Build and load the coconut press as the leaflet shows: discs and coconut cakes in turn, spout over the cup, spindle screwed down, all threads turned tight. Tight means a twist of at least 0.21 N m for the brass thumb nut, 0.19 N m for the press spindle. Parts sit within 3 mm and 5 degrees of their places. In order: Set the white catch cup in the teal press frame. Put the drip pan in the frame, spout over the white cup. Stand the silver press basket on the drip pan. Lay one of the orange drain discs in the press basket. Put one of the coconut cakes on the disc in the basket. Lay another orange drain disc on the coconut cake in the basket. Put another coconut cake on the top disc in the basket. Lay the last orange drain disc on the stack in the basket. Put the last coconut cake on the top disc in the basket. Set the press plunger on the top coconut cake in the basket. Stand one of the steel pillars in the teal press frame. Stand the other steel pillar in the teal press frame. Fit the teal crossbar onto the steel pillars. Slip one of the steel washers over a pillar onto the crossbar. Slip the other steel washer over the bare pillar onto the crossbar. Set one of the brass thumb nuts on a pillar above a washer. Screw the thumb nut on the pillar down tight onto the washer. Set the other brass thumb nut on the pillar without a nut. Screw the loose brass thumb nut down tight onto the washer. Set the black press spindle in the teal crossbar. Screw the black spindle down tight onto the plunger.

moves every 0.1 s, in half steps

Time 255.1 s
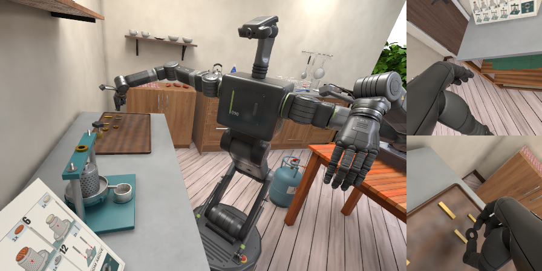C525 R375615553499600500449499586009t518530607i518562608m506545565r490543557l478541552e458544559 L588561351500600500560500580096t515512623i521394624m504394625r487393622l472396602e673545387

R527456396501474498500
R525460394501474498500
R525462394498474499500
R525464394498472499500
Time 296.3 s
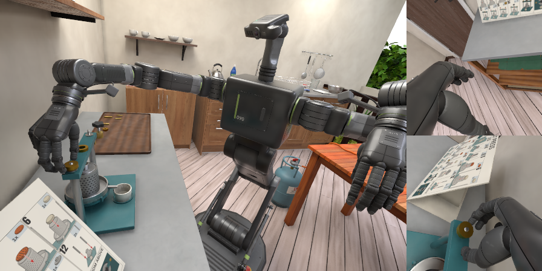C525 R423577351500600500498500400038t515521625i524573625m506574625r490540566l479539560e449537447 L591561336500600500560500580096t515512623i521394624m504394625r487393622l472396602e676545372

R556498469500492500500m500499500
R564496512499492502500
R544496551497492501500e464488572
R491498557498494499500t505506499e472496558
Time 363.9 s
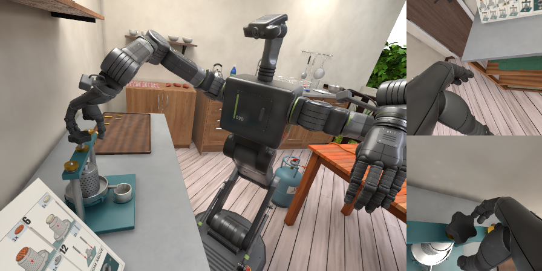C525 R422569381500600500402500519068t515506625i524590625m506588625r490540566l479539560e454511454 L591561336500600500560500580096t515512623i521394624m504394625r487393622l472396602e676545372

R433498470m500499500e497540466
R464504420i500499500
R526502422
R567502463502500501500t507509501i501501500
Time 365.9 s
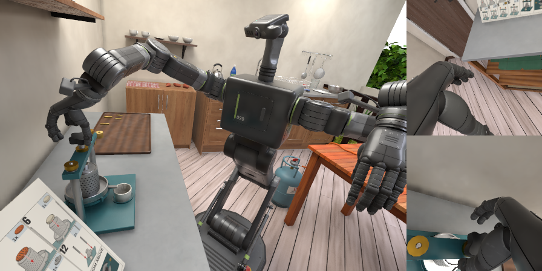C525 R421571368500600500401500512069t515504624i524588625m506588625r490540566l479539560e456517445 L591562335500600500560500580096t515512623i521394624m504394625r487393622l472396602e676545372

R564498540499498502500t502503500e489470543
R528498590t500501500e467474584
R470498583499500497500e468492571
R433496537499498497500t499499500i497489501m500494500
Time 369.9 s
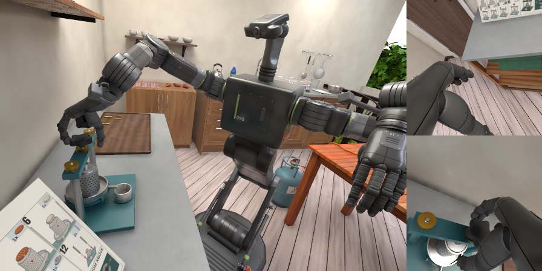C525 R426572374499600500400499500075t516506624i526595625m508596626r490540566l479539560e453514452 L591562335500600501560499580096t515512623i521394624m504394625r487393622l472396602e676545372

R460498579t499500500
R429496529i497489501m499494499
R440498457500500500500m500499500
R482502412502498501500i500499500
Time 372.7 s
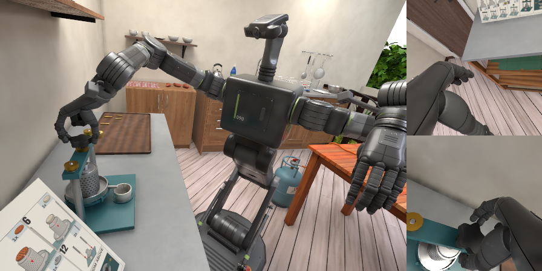C525 R421573375500600500400500494057t515511624i523582625m506583625r490540566l479539560e451516456 L591561335500600500560500580096t515512623i521394624m504394625r487393622l472396602e676545372

Ri500495500m500495500
Rt500504500i500495500m500495500
Rt500504500i500495500m500499500
Rt500504500i500499500m500501500
R501498503t500499500i500501500
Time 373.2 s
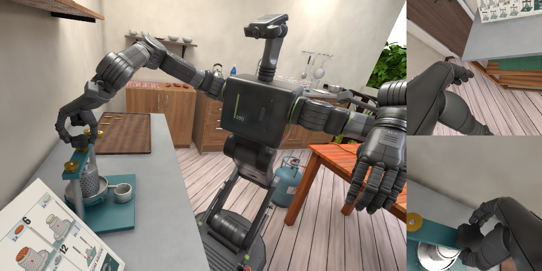C525 R421573375500600500400500494049t515515624i524578625m506580625r490540566l479539560e451516456 L591561335500600500560500580096t515512623i521394624m504394625r487393622l472396602e676545372

Rt500507499i500496499m500496499r500500499l500500499
Rt501515498i499491499m500491499r500500497l500500497
Rt501521496i499488498m500488498l501500497
R499498502500518500500m500490498r500500497
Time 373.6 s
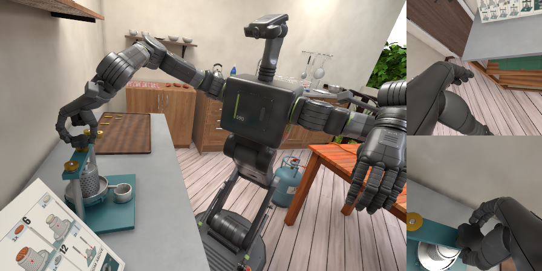C525 R421573375500600500400500494045t515517624i524577625m506578625r490540563l479539557e451516456 L591561335500600500560500580096t515512623i521394624m504394625r487393622l472396602e676545372

R499498502500552500500t501522495i499488498m500489497r500500497l501501497e526498453
R499498502500558500500t503522496
R500498504500534500500t507521496m500490498r500500497l500500498
Rt511521496r500501497l500500498
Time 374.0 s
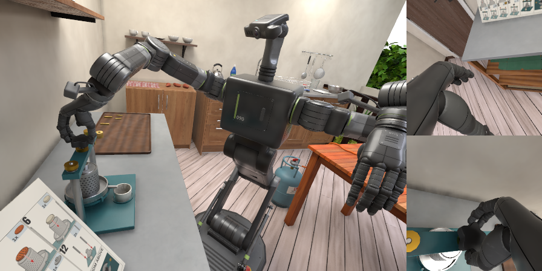C525 R421573374500600500403500523043t508519624i526576625m506577625r490540561l479540555e455516448 L591562335500600500560500580096t515512623i521394624m504394625r487393622l472396602e676545372

Rt514521496i496489498m499489497l500500498
hold
R500498506500512500500t515521496i495488498r500501498l500501498
R500498506500528500500
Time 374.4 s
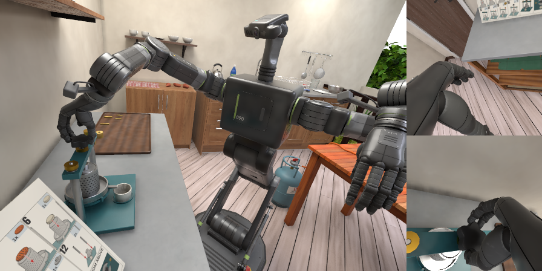C525 R421573374500600500403500526043t509518624i527576625m506577625r490541558l479540552e455516447 L591561335500600500560500580096t515512623i521394624m504394625r487393622l472396602e676545372

R500498506500532500500
R499498508502522501500t516522496r499501499l500501499
R500498511
hold
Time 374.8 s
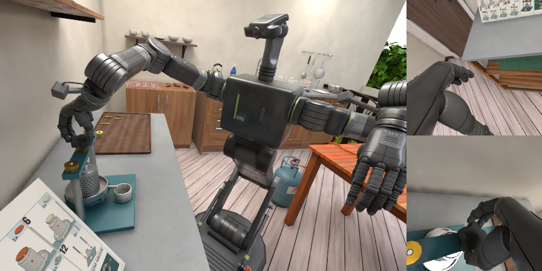C525 R421573374499600500407499537044t509518624i527575625m506578625r490542556l478541551e457517444 L591562335500600500560500580096t515512623i521394624m504394625r487393622l472396602e676545373

R500498511501506498500
Rt517522495i493487497r500501500
hold
Rt509511499i497493499m500494499
Rt500501500i501500500m500499500r500499500
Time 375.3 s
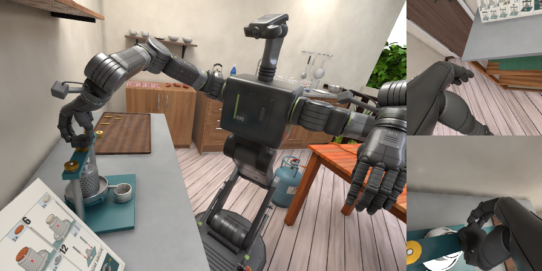C525 R421573374500600500407500537044t509518624i528575625m506579625r490543556l478542551e457517444 L591561335500600500560500580096t515512623i521394624m504394625r487393622l472396602e676545373

Rt500499500i500501500m500501500
Rt500499500i499502500m500502500
Rt500499500i499501500m500503500
Rt500498500i499501500m500503500
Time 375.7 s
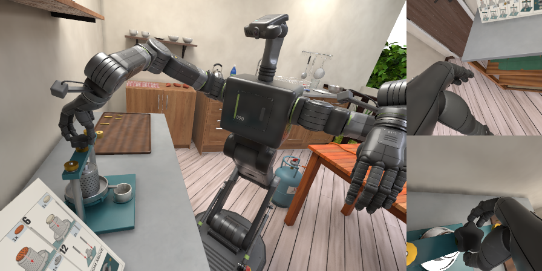C525 R421573375500600500408500540050t509515624i528579625m506581625r490542556l478542550e457517444 L591561336500600500560500580096t515512623i521394624m504394625r487393622l472396602e676545372

Rt502491500i499507500m500508500r500500503l501498502
Rt505489500i497511500m500509500r500499503l501498505
Rt505492500i496508500m500506500r500499507l500499504
Rt503497500i497503500m500501500l500499506
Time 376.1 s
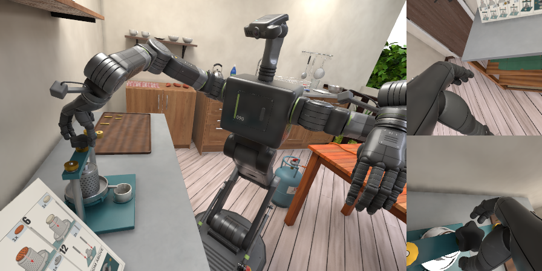C525 R421573375500600500408500540069t514505624i525589625m506589625r490541561l478540555e457518443 L591561335500600500560500580096t515512623i521394624m504394625r487393622l472396602e676545372

hold
Rt501500500i499499500r500500502l501500504
Rr500500502
Rr500500502
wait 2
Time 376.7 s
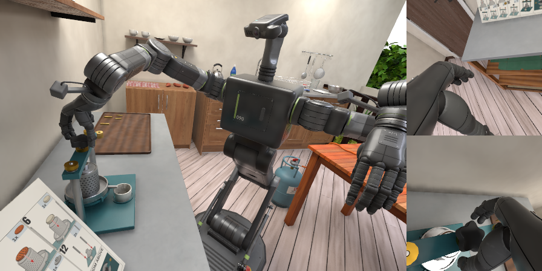C525 R421573375500600500408500540069t515505624i523588625m506589625r490541565l479539560e457518443 L591561335500600500560500580096t515512623i521394624m504394625r487393622l472396602e676545372

R498484504t500495500i500505500m500505500
R498468504t500493500i500508500m500507500
R505454504500494500500
R514450508500488500500i500503500
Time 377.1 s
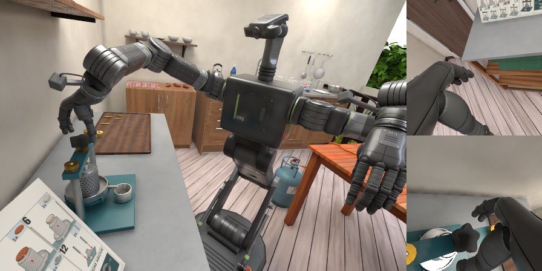C525 R422568375500600501408500538081t515499624i524595625m506595625r490541566l479539560e458516444 L591561335500600500560500580096t515512623i521394624m504394625r487393622l472396602e676545372

R533456514500480500500
R551470517500472500500m500501500e494462545
R563482520500468500500
R567490522498466499500
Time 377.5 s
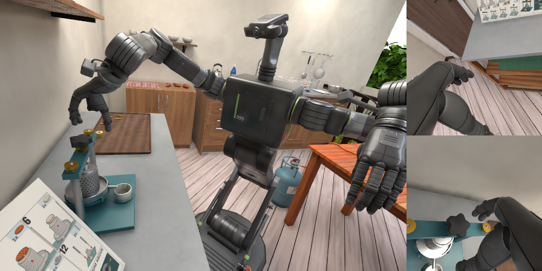C525 R431561378499600501402499521083t515498624i524596626m506596625r490541566l479539560e457508452 L591561335500600500560500580096t515512623i521394624m504394625r487393622l472396602e676545372

R567494522498464499500
R564496523500466500500
R557496519501472498500
R546500515501478498500
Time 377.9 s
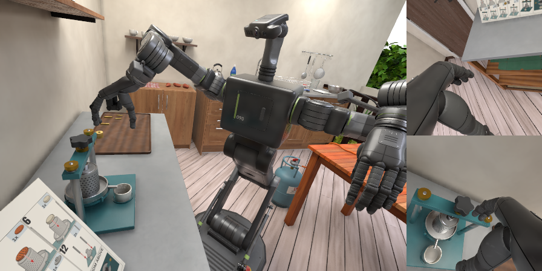C525 R444560381499600500400499499083t515498624i524596626m506596625r490541566l479539560e454506460 L591561336500600500560500580096t515512623i521394624m504394625r487393622l472396602e676545372

R531500509501486498500
R519500506501492498500e504492506
R508498506
hold
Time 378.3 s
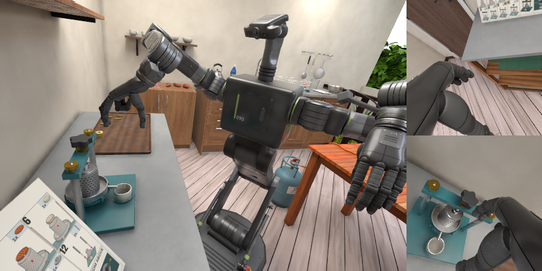C525 R450560383500600500401500489083t515498624i524596626m506596625r490541566l479539560e454504462 L591561335500600500560500580096t515512623i521394624m504394625r487393622l472396602e676545372

hold
hold
hold
hold
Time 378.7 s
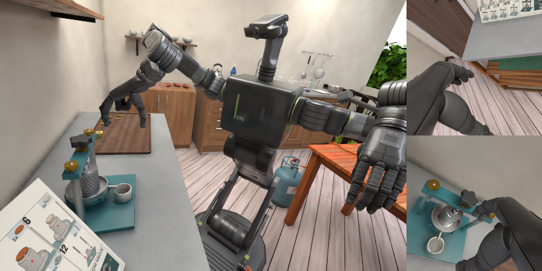C525 R450560383500600500401500490083t515498624i524596626m506596625r490541566l479539560e454504462 L591561335500600500560500580096t515512623i521394624m504394625r487393622l472396602e676545372

R497500501
hold
R497500501
hold
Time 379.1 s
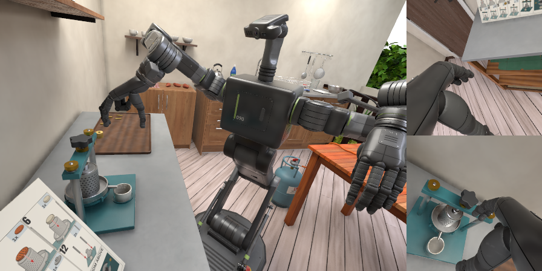C525 R450560383500600500401500490083t515498624i524596626m506596625r490541566l479539560e454504462 L591561335500600500560500580096t515512623i521394624m504394625r487393622l472396602e676545372

hold
hold
hold
hold
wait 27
done
